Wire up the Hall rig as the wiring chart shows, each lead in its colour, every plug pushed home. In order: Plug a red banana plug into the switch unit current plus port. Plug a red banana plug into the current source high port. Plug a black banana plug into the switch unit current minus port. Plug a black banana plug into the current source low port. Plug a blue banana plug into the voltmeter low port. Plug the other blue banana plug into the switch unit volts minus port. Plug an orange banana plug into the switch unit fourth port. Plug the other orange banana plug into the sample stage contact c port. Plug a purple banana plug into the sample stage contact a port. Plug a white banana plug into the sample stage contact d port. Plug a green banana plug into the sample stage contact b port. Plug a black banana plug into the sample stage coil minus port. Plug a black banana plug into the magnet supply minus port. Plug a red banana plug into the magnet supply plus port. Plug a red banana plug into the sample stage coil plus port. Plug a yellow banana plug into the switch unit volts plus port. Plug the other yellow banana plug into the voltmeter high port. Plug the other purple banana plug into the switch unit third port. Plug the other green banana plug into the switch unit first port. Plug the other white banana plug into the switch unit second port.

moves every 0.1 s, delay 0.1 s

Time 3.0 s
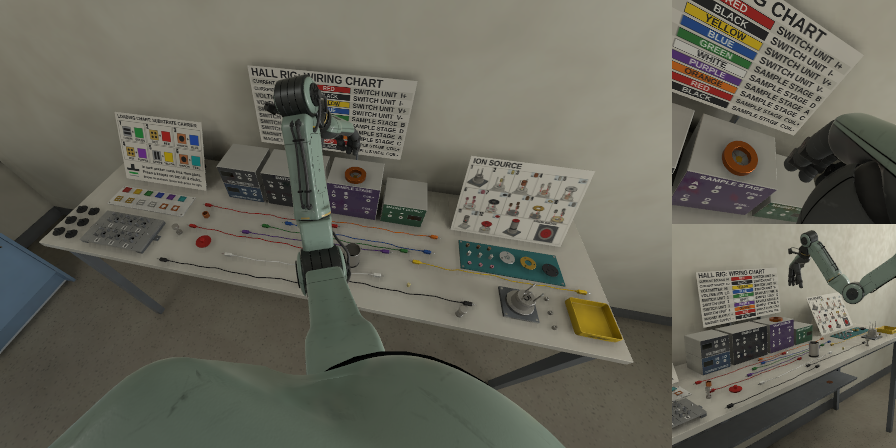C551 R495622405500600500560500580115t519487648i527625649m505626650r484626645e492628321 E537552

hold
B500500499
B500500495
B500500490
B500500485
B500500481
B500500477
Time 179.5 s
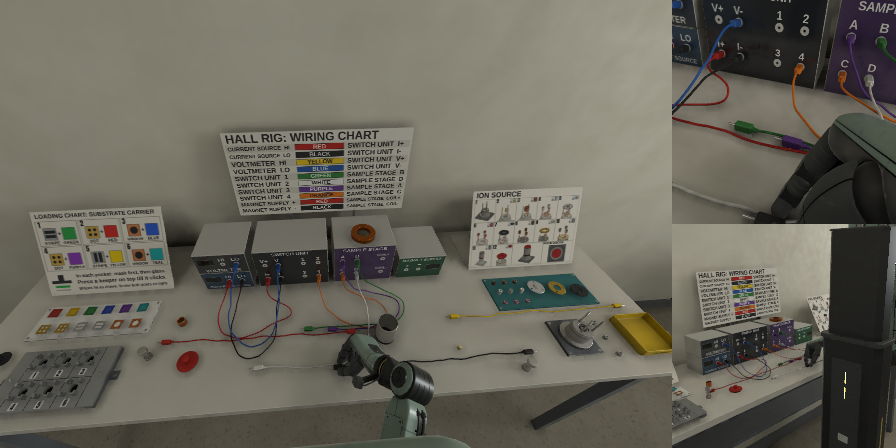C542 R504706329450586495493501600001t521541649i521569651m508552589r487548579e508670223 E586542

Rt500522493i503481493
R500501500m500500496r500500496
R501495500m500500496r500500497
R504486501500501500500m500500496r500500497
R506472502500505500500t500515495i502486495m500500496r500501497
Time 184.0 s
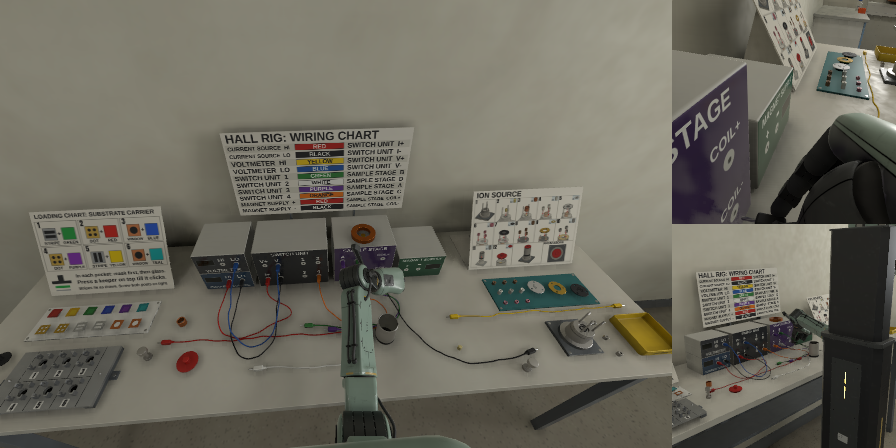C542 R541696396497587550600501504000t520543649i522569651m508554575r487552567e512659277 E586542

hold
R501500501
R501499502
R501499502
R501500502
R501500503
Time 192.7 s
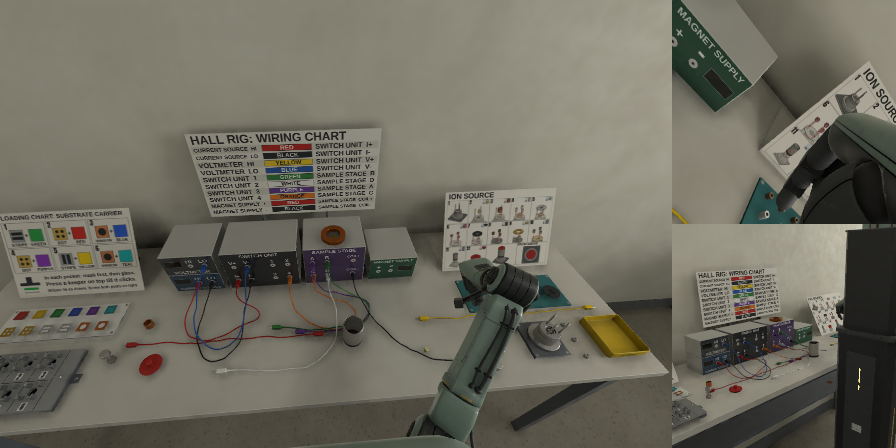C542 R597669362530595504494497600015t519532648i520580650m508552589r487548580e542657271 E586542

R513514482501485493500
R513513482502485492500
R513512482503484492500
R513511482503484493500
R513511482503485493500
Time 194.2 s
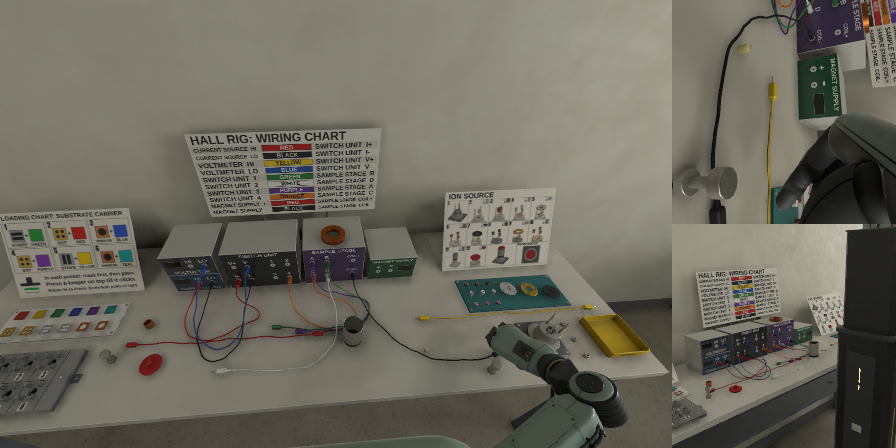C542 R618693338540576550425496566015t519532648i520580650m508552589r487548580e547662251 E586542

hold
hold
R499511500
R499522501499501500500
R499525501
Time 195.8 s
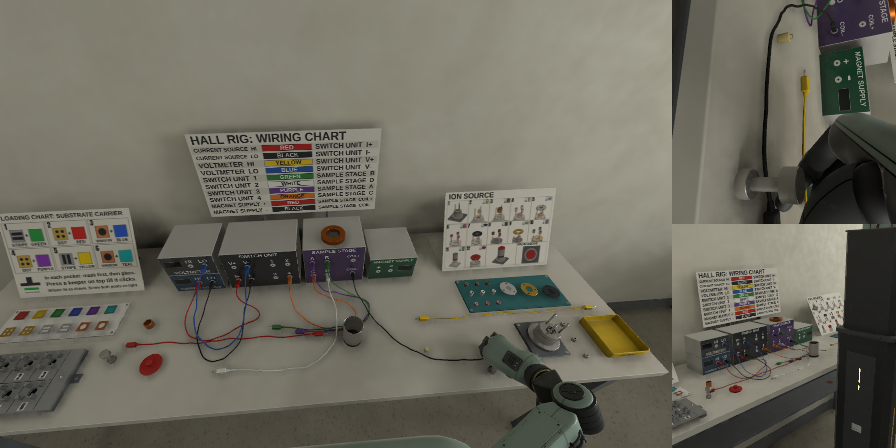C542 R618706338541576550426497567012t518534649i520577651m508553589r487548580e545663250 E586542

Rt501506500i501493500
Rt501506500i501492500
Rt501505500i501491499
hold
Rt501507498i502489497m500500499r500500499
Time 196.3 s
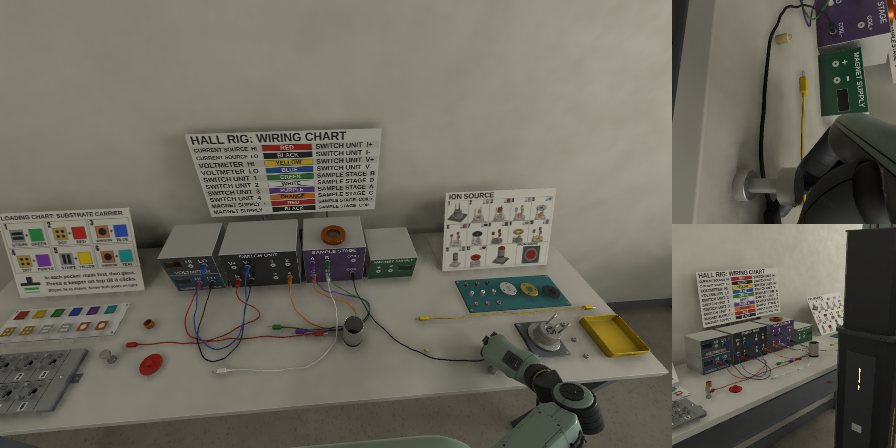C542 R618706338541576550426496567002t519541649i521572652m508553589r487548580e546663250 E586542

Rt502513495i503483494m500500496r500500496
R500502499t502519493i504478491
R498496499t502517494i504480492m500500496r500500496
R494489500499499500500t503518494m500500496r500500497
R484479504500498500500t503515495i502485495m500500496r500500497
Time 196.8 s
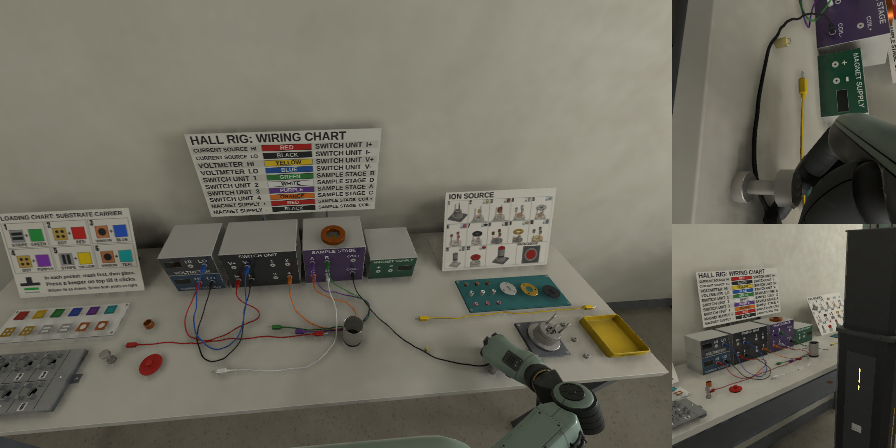C542 R617705338541577550425497567000t518542648i523568650m508553584r487548575e545663250 E586542

R474474508500496500500t503510497i500490497m500500496r500501497
R466474513500495500500i500491497m500500496r500501497
R461474518500493500500t504512497i502489497m500500496r500501497
R459476520500492500500t504514496i502487496m500500497r500501497
R459477521500492501500t504516495i502485495m500501497
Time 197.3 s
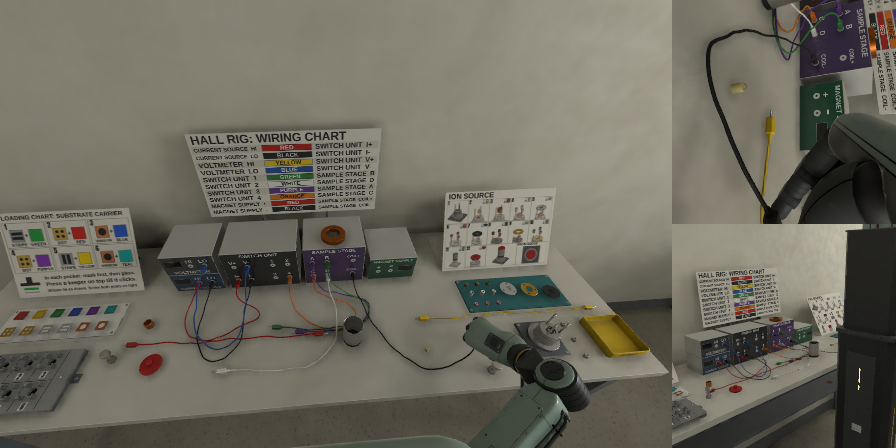C542 R600691345537577553420497559000t518542648i522568651m508553578r487550570e539665250 E586542

R458478522500491501500t504518495i502483494r500501498
R458478522500491500500t504519494i503482493r500502499
R458477522500491501500
R459477521501490501500
R460475521501489501500
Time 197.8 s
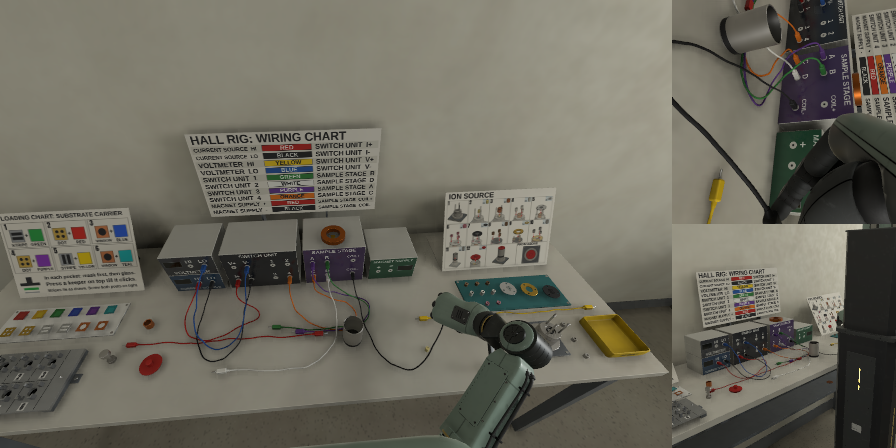C542 R577678357527577558411497546000t518542649i522568651m508554576r487552567e535664255 E586542

R461474520500488501500
R462472519500487500500
R463470519500487500500
R464468519500486501500
R465468519500484501500
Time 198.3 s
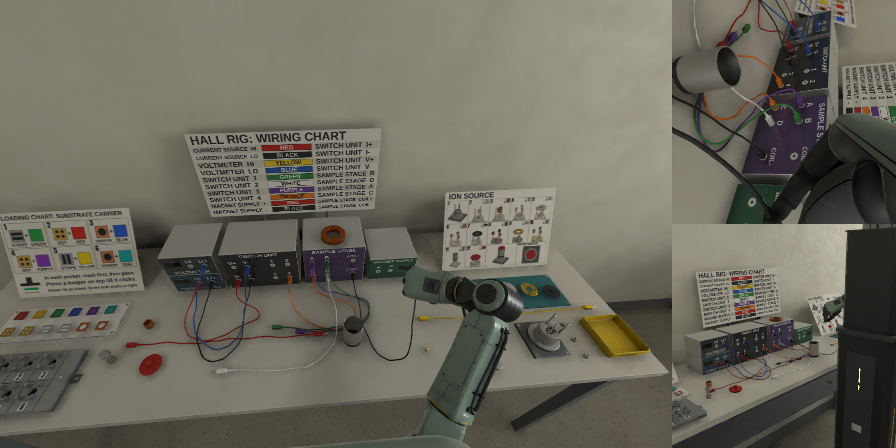C542 R553661369512577563402498522000t518542649i522568651m508554576r487552568e537660269 E586542

R468469518500483501500
R472472518500482501500
R479482517500482501500t505519494
R488494516500482501500
R498510515500484501500
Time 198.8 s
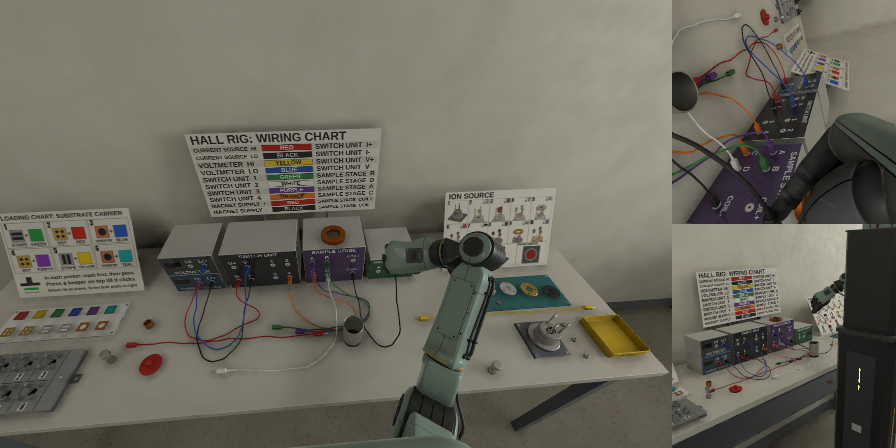C542 R539650377493577563400497492000t518542649i522568651m508554576r487552568e540652283 E586542

R507524514500486501500
R514537513500488500500
R518544512501491500500
R518547510501494500500
R517547509500495499500
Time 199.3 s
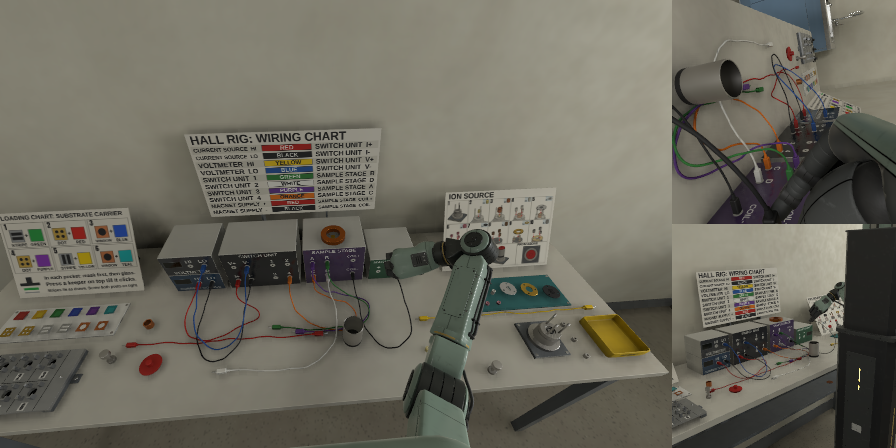C542 R544668385477576560405496469000t519542649i522568651m508554576r487552568e544644291 E586542

R514542510500497499500
R510537510500498499500
R507533511
R505526511500499499500
R502519511t506519494i503483494
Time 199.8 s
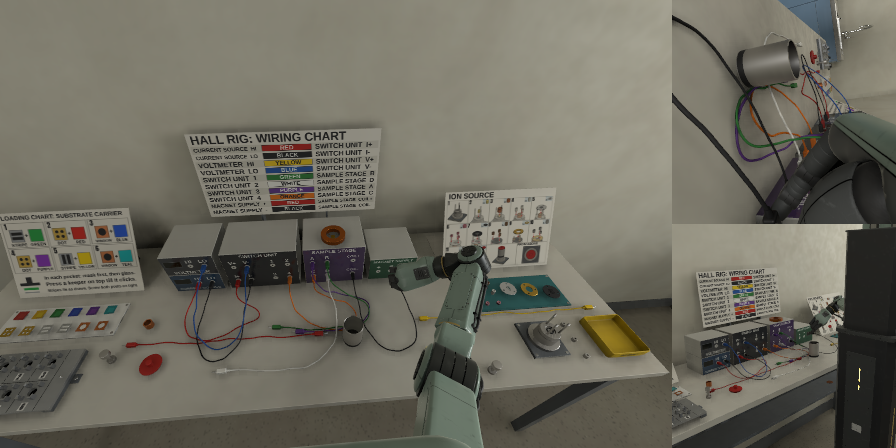C542 R549689390473576559407495463000t519542649i522568651m508554576r487552568e549636297 E586542

R501516512
R501514511
R501508509t505520493
R500503508
R500502507500500499500
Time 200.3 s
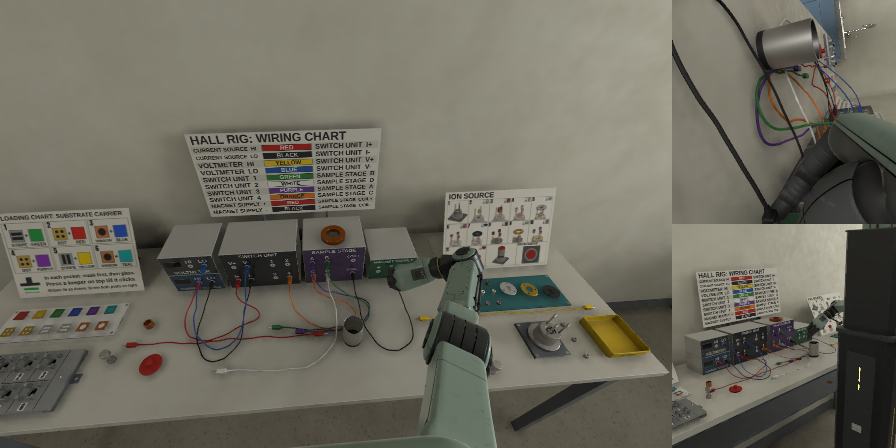C542 R550696396473576559407496463000t520542649i522568651m508554576r487552568e553624306 E586542

R499501504
hold
R500500500t504515495i502486495
Rt503510497i501491497
Ri501492497
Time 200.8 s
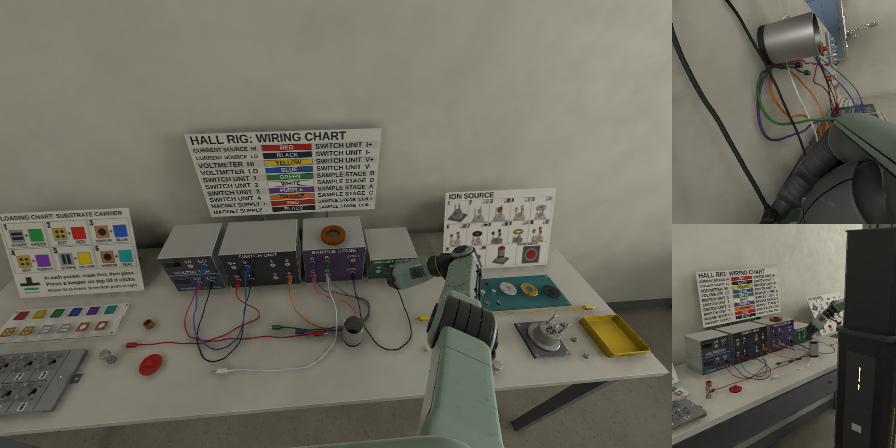C542 R549696398473577559407496463000t520542649i522568651m508554576r487552568e554616310 E586542

R501500502500502500500t503510497
R501501502500505500500
R500500500500506500500
R499500498501507500500i501490497
R499499499501508500500i501491497
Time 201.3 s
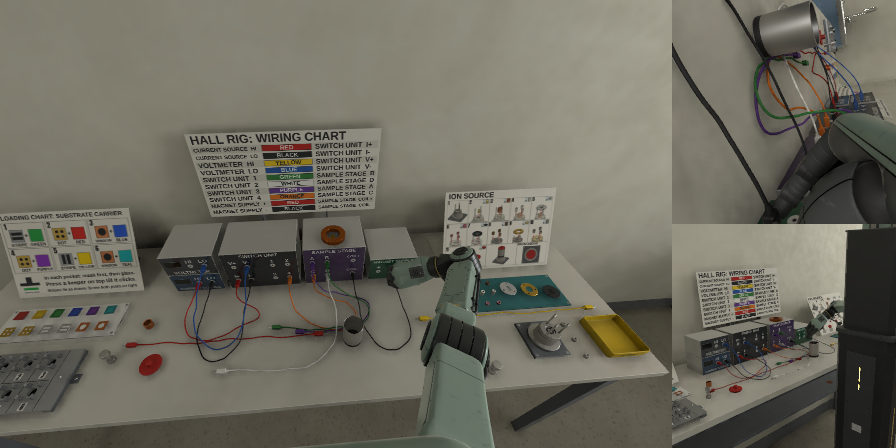C542 R550696398479577561404497471001t521542649i521569651m508554576r487552568e551628303 E586542

R499500499500508500500t502511497i502489497
R500499500501507500500t502510497i501491497
R500500500501505500500
hold
Ri501491498
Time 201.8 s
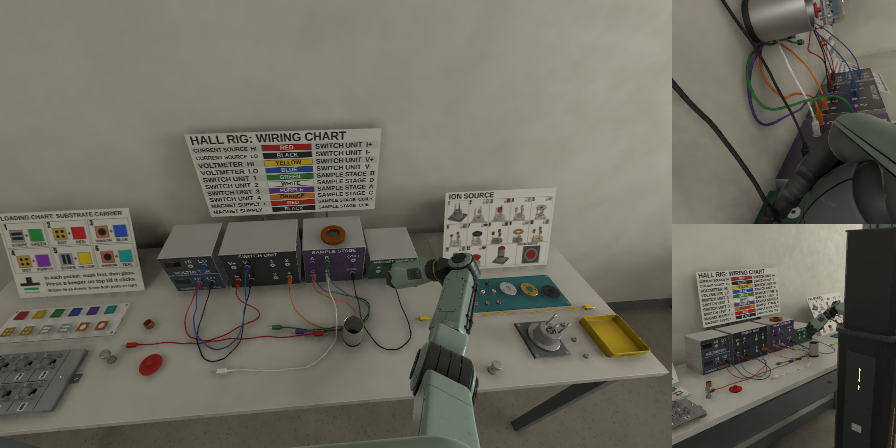C542 R550696398486576563402497481001t521542649i521569651m508554576r487552568e548637297 E586542

hold
hold
hold
R499500500
R498500501
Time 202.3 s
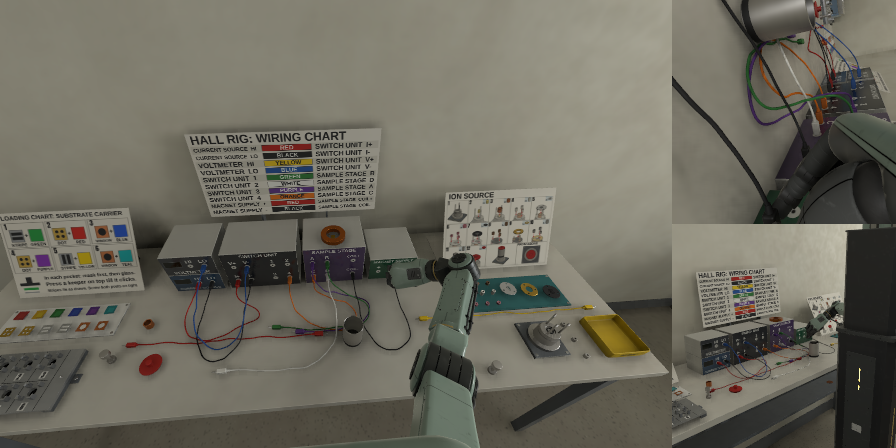C542 R550696398485576563402497481000t521542649i521569651m508554575r487552568e548637297 E586542

R498500502
R498500502t501509497
R498500503
R499500504
R500499505
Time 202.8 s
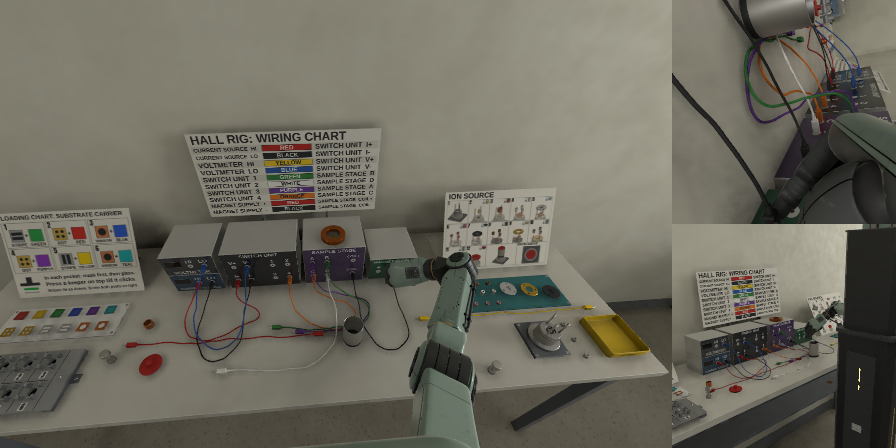C542 R549696400485576563402497481001t520542648i521569651m508554575r487552568e547636298 E586542

R500500504
R500500503
hold
Rt501511497i502489496
Rt500513496i502487495
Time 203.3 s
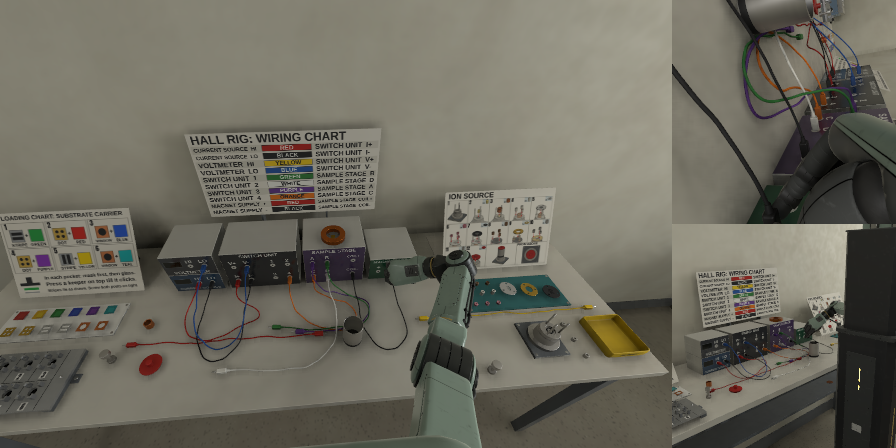C542 R549696401485576563402497481000t521542648i521569651m508554575r487552568e548634300 E586542

Rt501517495i503482494m500500501r500499500
R501501501500496500500t502528489i505473488m500500502r500499501
R502500501500493501500t504538483i507462481m500500501
R501499503500495501500t504538482i507462480
R500500504m500500499r500500499
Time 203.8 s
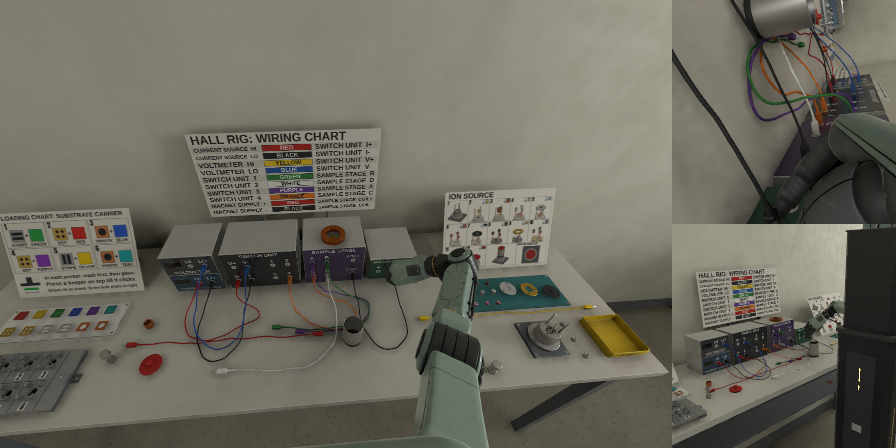C542 R549696402481576562403496475000t521543648i522568651m508554577r487551568e551627305 E586542

R499500506i507462480
R499500506
R499500507
R499501507
R499500507e502479510
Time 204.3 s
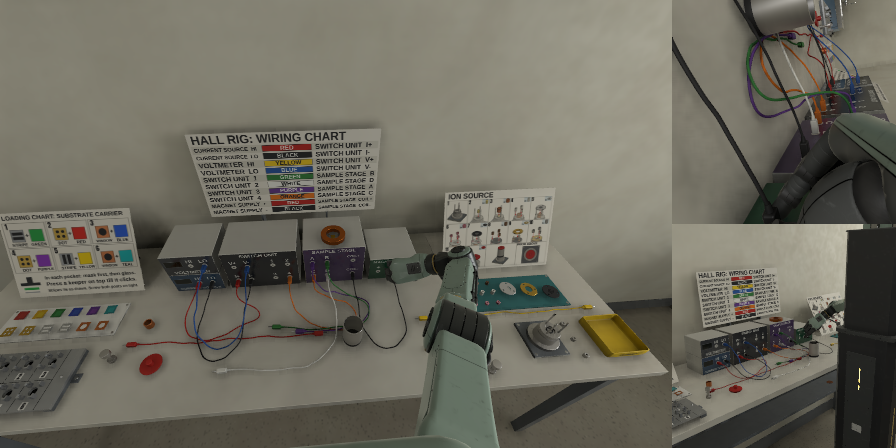C542 R550696404480576562403496475000t520544648i522569651m508554576r487551567e553619310 E586542

R499500505500500499500e502485508
R499500504
hold
hold
Rt502519493i504479492
Rt500499500i500499500e497509495
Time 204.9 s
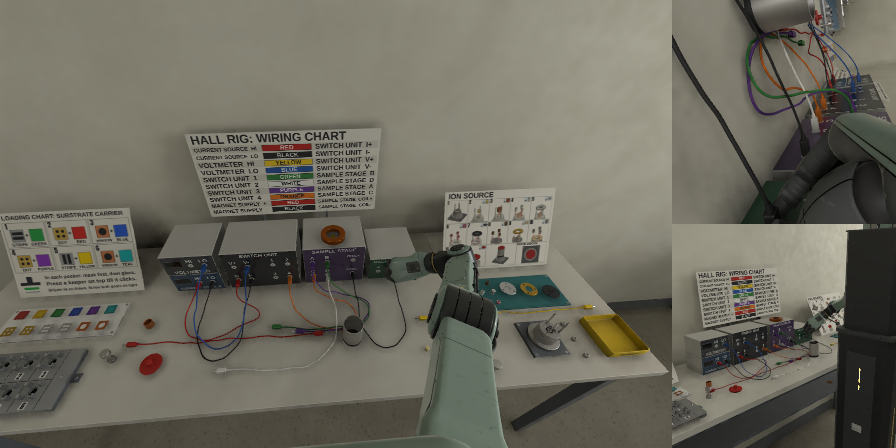C542 R550696405481576562403496475000t521544648i522569651m508554576r487551567e554612313 E586542

Ri499500500
Rt499499500i499500499
hold
R499500501t498498500i500500499
Rt497494500i499503499m500500501r500500501
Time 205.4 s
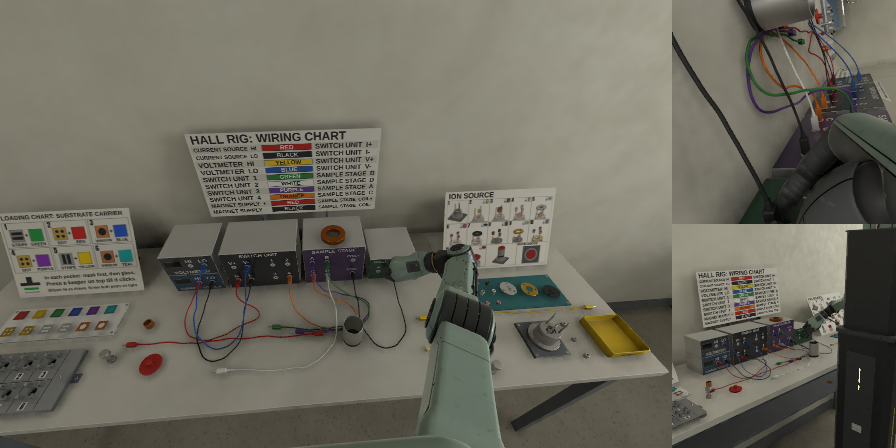C542 R550696405481576562403497475001t523543648i522572651m508554576r487551567e553615312 E586542

Rt496490501i498506499m500500502r500498506
Rt495489501i499505499m500499508
Rt495488502i500502500m500499505r500499507
Rt494488502m499499508r500499506
Rt494489502i500499500m499500507r500499505
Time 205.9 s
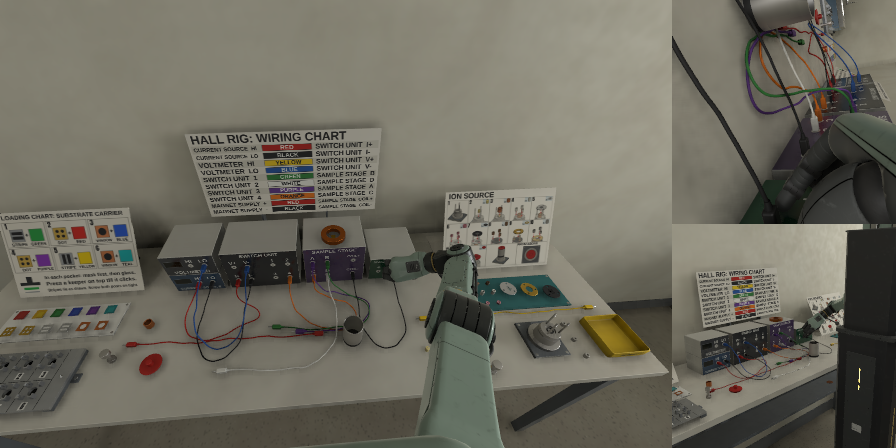C542 R549696405481576562403497475007t522539647i521578650m508553582r487549574e553615312 E586542

R501500503501501499500t493488502i500499500
R500501503501503499500i500499500r500500502
R499500501501505499500t492488502
R498500501501506499500t492488502
R497500501501508498500t491490501
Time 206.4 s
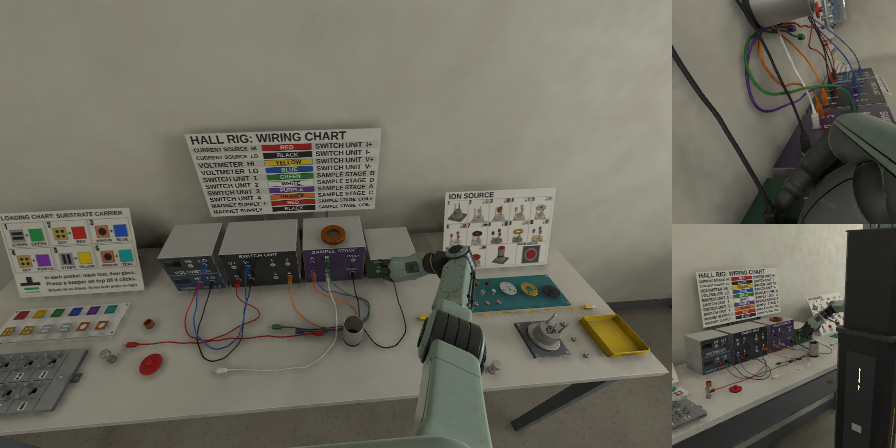C542 R550696404485577563402498479011t522535649i521577650m508552589r487548580e550626306 E586542

R498500500501508498500
R498500499501507499500t492494500
R499499500501505499500t495498500
R499500500t497500500
Rt498502499
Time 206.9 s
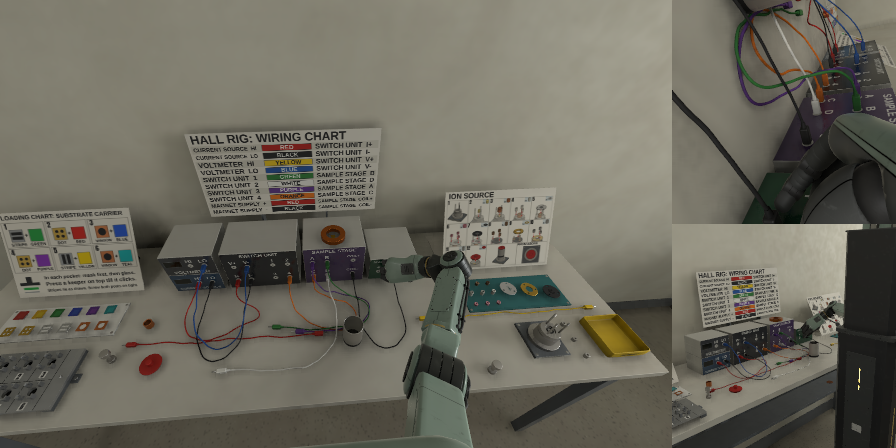C542 R549696404495577564400500492018t516527650i521577650m508553589r487548580e544639297 E586542

R500500500500500500500t499504499
Rt500505499
Rt501505499
R500500499500500501500t502505500
R501499497500500503500t503504500
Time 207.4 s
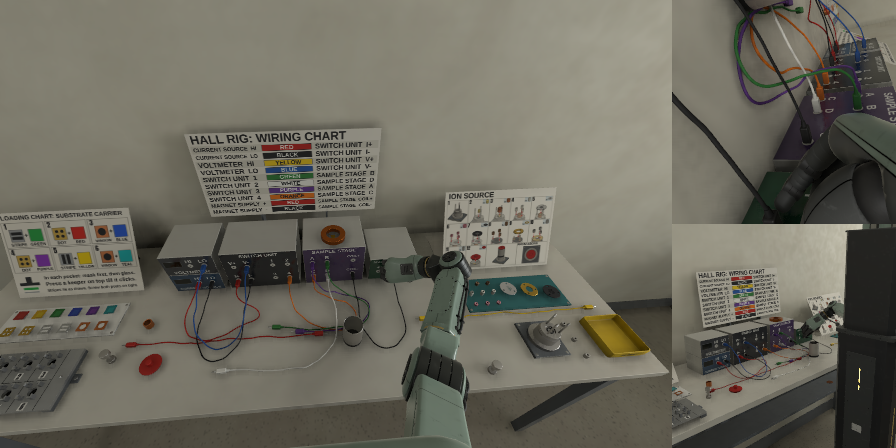C542 R549696403495576564400500492013t516533648i521577650m508553589r487548580e544639296 E586542

R502499497500500504500t503503500
hold
hold
hold
Rt500502500i500497500
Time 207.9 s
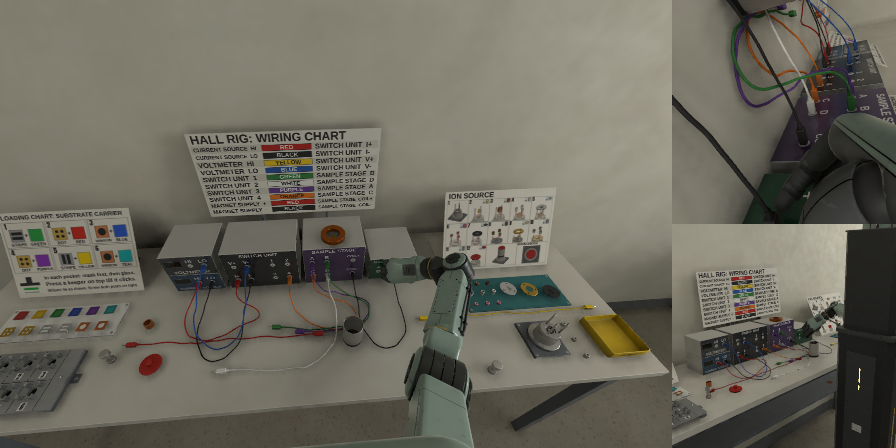C542 R549696403492576564400496492009t519536649i521577650m508553589r487548580e545639296 E586542

Rt500504500i500495500
Rt500504500i500495500
Rt500504500i500495500
Rt500504500i500495500
Rt500504500i501495500
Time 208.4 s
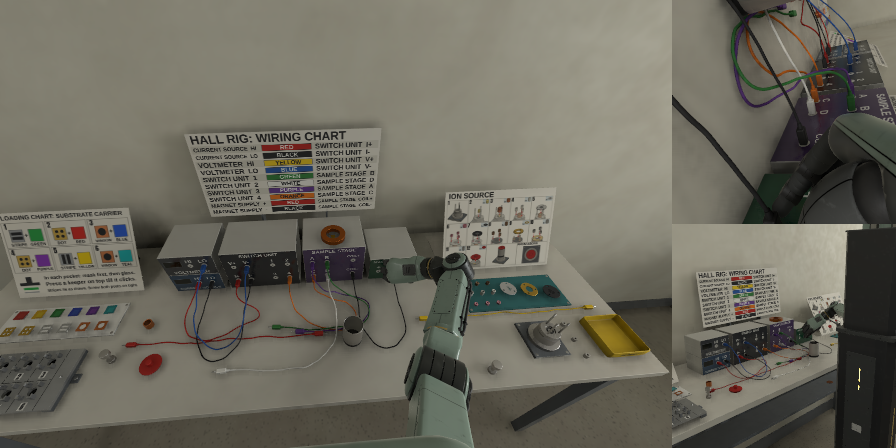C542 R549696403492576564400497493002t519541649i521570651m508553589r487548580e545639296 E586542

Rt501511497i502488496m500500499r500500499
Rt503525490i505475489m500500496r500500496
Rt505537482i507464480
Rm501500496r500500496
Rt505536483i500464480m501500496r500500497
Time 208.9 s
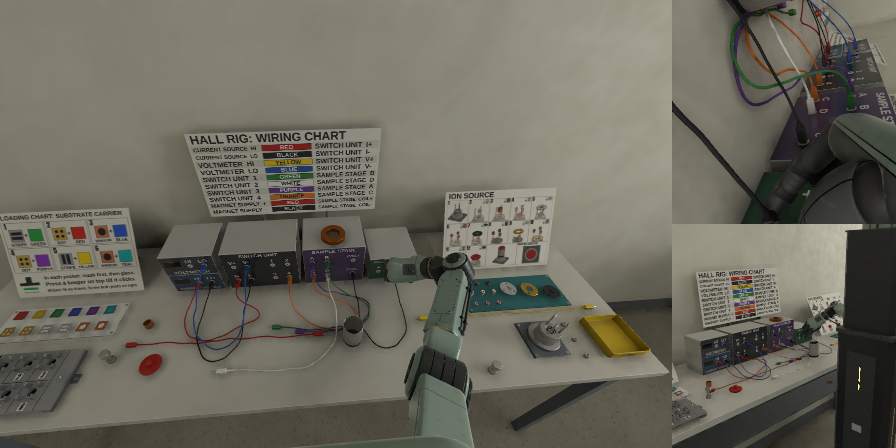C542 R549696403493576564400497493000t518544648i526568650m508553585r487548576e545639296 E586542

Rt508535484i505464481m500500496r500500497
Rm500500496r500500497
Rt510536483m500500496r500501497
Rr500501497
R500499504500501500500m500501497r500501497
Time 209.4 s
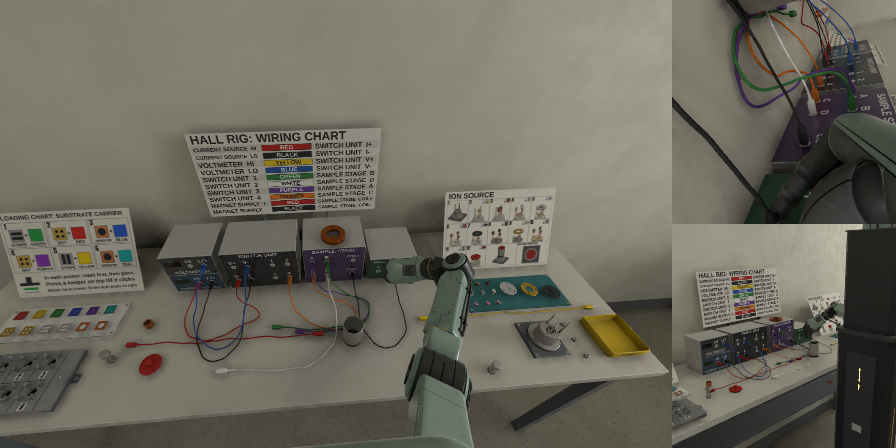C542 R549696402493576564400496493000t517543648i522568650m508553579r487549571e545639296 E586542

R500500505
R500500506501501500500m500501498r500501498
R500500507
R501500509r499502499
hold
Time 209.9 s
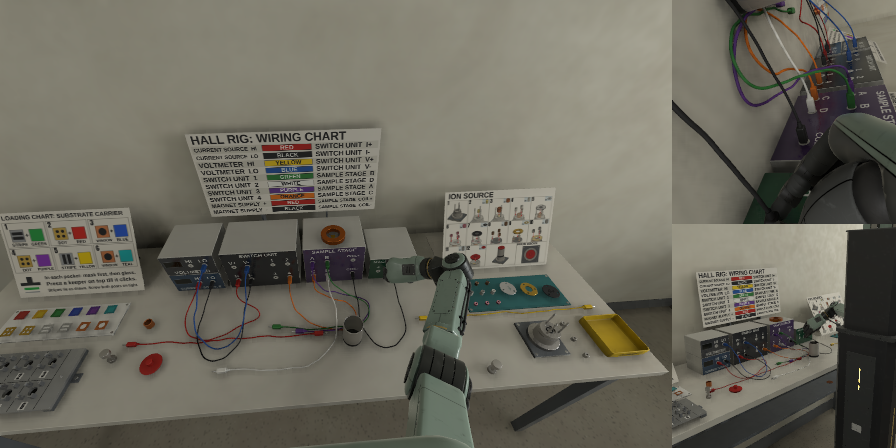C542 R549696404493577564400496494000t519544648i522568650m508554576r486551568e545638298 E586542

R501500509t506536484
hold
hold
R500500504t502521492i503479491
R500500501500500500500t500502499i500498499
Rt501500500i501500500
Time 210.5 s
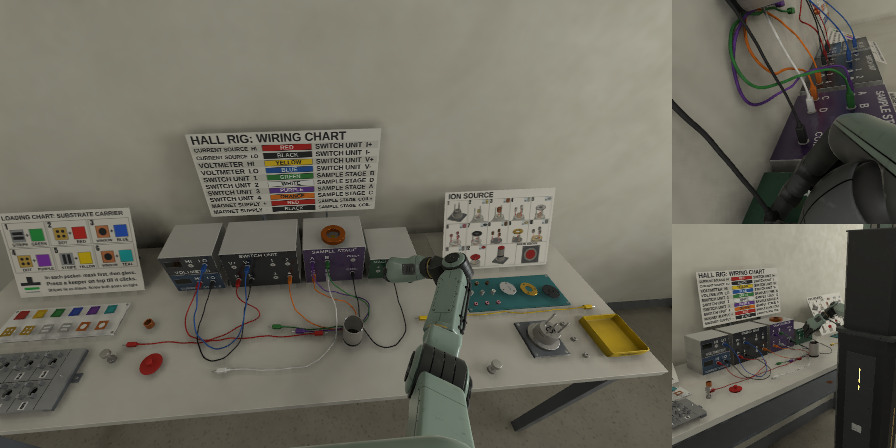C542 R549696404493576564400496494000t519543648i522568650m508554576r486552567e545639298 E586542

R500497501t501500500i501500500
R499488496t501500500i500500499
R499478490500501500500t500500499i500500499
R498472486500502500500t500496500i499505500m500500501r500500501
R496470483500503500500t500494501i499507501m500501504r500498505
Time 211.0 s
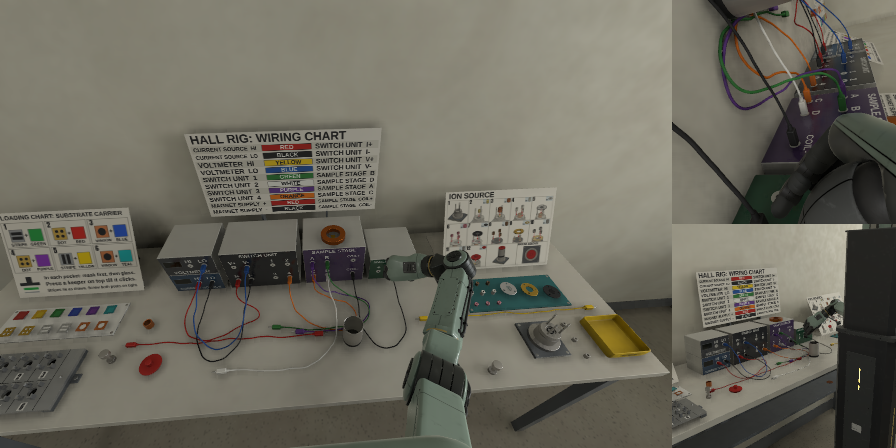C542 R549691401494577564400496495001t519542648i522570649m508554576r486552567e544641294 E586542

R493471482500505500500m500498508r500499506
R487476482500507500500m500496507r500499506
R482480482500509501500m500499507r501499506
R479482483500512501500m500501506r501498505
R475486483500515500500r500499504
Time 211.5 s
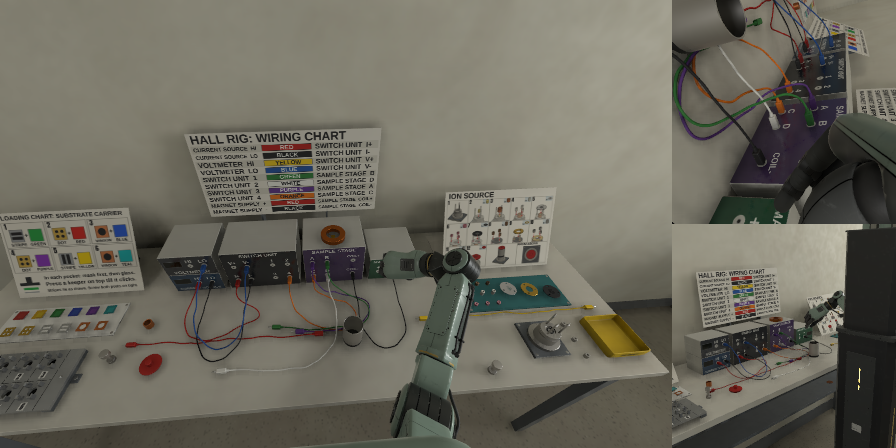C542 R544677392501577564400496506009t519536649i521577650m508551585r486550576e537652283 E586542

R472489482500517500500i499500500r500499502
R471492483500518500500
R471494484501518500500
R472496484501518500500
R473498485500518500500
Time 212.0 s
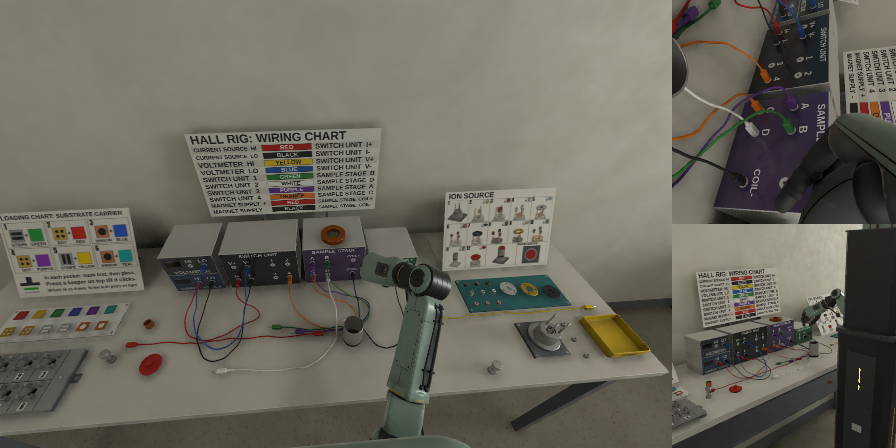C542 R530671383522577561407497537010t519536649i521577650m508553589r487548579e524663267 E586542

R473499486500518500500
R473500486500518500500
R474500486500518500500
R474501486501518500500
R474503486501518500500
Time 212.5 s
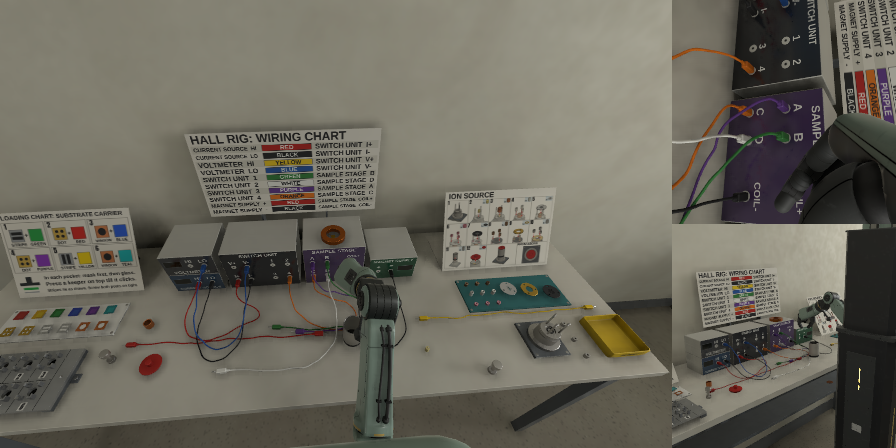C542 R516670374541577549426497567010t519536649i521577650m508553589r487548579e513667255 E586542

R474504486500518500500
R474504486500518500500
R473507486500518500500
R473509486500518500500
R473511486500519500500
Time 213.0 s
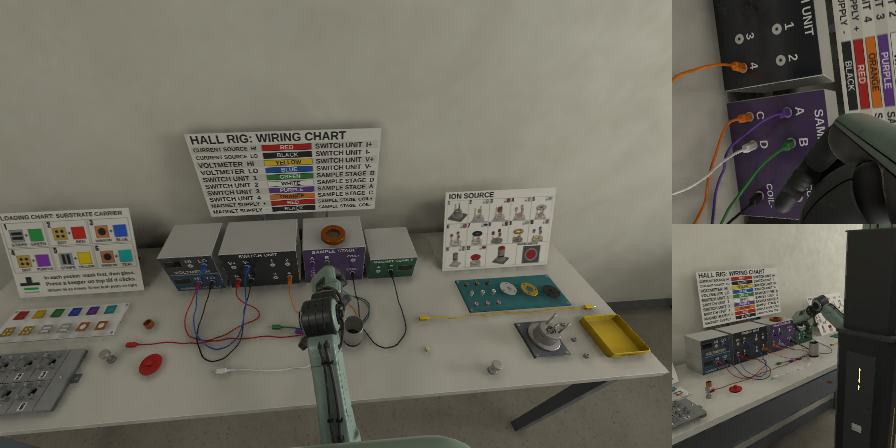C542 R502673366555577533453496588010t519536649i521577650m508553589r487548579e507668249 E586542

R472515485499519500500
R471520485499518500500
R473528486500516500500
R477535488500514500500
R485533492500509500500
